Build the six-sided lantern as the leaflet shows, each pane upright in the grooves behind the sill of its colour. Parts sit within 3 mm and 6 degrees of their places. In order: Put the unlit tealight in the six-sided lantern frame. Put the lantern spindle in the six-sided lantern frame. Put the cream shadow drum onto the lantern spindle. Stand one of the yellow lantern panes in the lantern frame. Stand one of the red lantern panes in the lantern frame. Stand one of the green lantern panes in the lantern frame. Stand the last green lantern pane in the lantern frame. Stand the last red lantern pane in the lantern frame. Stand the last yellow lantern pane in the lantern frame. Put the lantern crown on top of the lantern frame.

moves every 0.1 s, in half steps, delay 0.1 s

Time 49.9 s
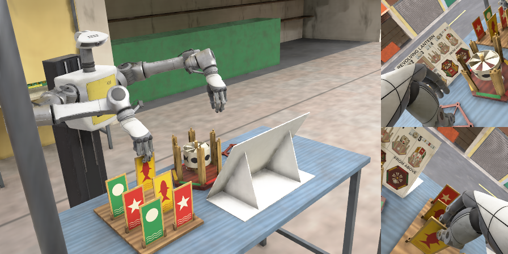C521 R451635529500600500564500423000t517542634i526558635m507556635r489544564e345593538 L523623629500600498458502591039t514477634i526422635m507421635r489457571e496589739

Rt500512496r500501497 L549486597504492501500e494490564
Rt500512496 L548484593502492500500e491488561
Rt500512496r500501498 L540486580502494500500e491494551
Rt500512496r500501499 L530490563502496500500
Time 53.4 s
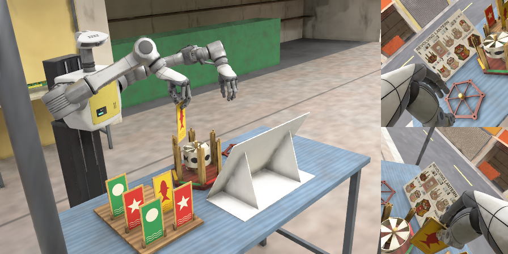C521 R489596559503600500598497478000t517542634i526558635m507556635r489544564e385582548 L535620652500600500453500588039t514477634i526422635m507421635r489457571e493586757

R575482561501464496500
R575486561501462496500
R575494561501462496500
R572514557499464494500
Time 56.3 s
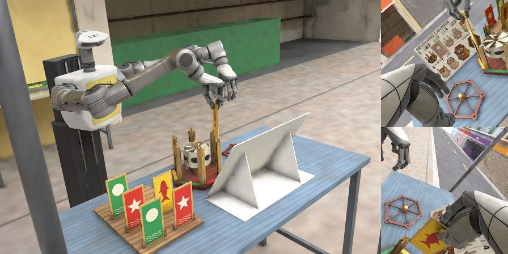C521 R517608581506600503597494525000t517542634i526558635m507556635r489544564e408591560 L535620652500600500453500588039t514477634i526422635m507421635r489457571e493586757

R496578499
R496590499
R496596501
R496594501e495548493
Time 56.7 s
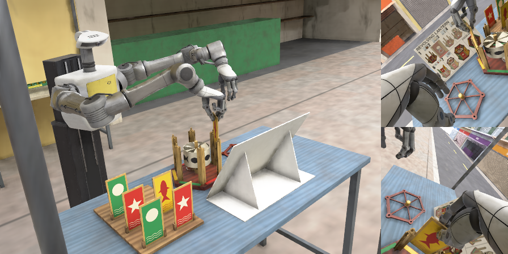C521 R517626581506600502597493525000t517542634i526558635m507556635r489544564e405602557 L535620652500600500453500588039t514477634i526422635m507421635r489457571e493586757

R496580501
R496560501
R498532502
hold
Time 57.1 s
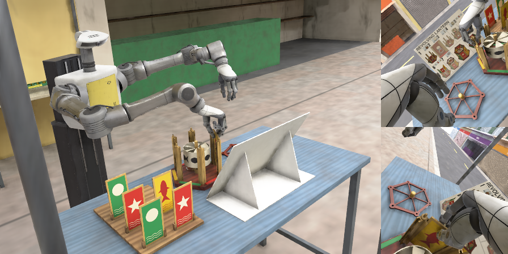C521 R517642581506600503597493525000t517542634i526558635m507556635r489544564e404609555 L535620652500600500453500588039t514477634i526422635m507421635r489457571e493586757

hold
hold
hold
R498502500t502509497i499495498m500495497r500499501
R498508500t501503499i500498499m500498499r500499500
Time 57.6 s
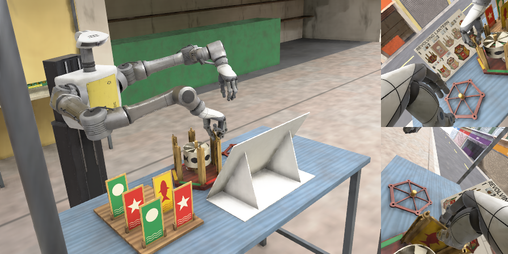C521 R517642581507600503597493525000t517541634i526558635m507556635r489544564e404609556 L535620652500600500453500588039t514477634i526422635m507421635r489457571e493586757

R496510501t500499500i500501500m500501500r500501500
R496506501r500501499
Ri500501500m500501500
R498494500t500499500i500501500m500501500
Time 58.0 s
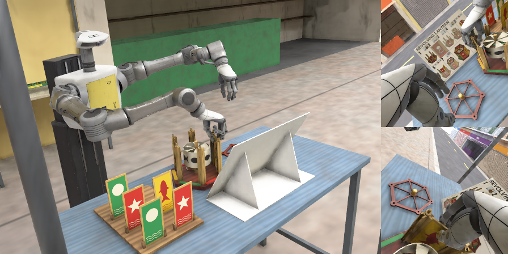C521 R517644581506600503597493525002t517540634i526559635m507558635r489544564e404610555 L535620652500600500453500588039t514477634i526422635m507421635r489457571e493586757

R498468500t500497500i500503500m500503500
R495442497500502500500t499493500i500507500m500508500r500499502
R487430474500510500500t498491500i500510500m500511500r500499505
R478434447500518500500t499492500i500509500m500510500r500500506
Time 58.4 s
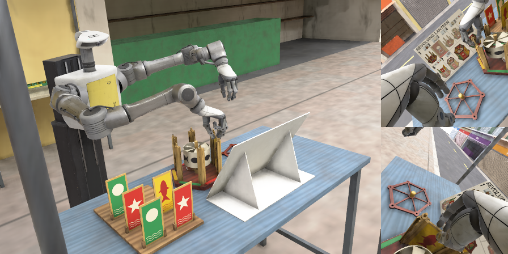C521 R517638580506600503597493524009t516537634i526563635m507562635r489544564e404607555 L535620652500600500453500588039t514477634i526422635m507421635r489457571e493586757

R469458422500528502500m500506500
R464480405498534502500r500500503
R460498400498536502500e461494477
R460504400498536502500e461496479
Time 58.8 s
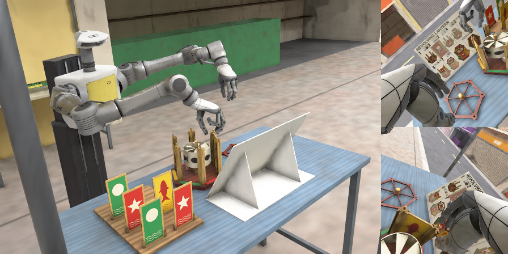C521 R510629562506600501600494502026t515529634i526572635m507572635r489543571e395602550 L535620652500600500453500588039t514477634i526422635m507421635r489457571e493587757

R461506402500536502500e466500482
R460506400500536502500e473496485
R459508400499536504500
R461508402498536502500
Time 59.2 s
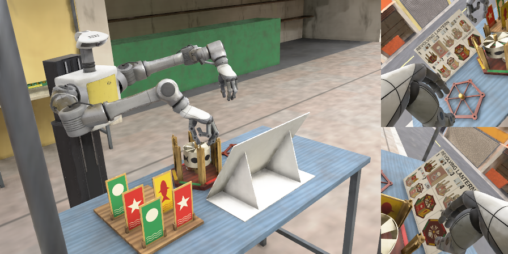C521 R502630540504600500597496475027t515529634i526572635m507572635r489543571e387601546 L535620652500600500453500588039t514477634i526422635m507421635r489457571e493586757

R461510402498536502500
R461508402498536502500
R461506402500536502500
R461506402500536502500
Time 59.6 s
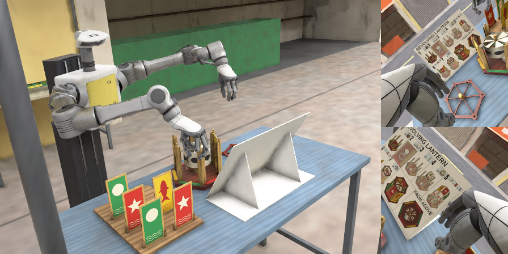C521 R493633518502600500587498450027t515529634i526572635m507572635r489543571e383601544 L535620652500600500453500588039t514477634i526422635m507421635r489457571e493586757

R461506402498536502500
R463508403498536502500e518494507
R468506417500532502500
R473502436498524502500
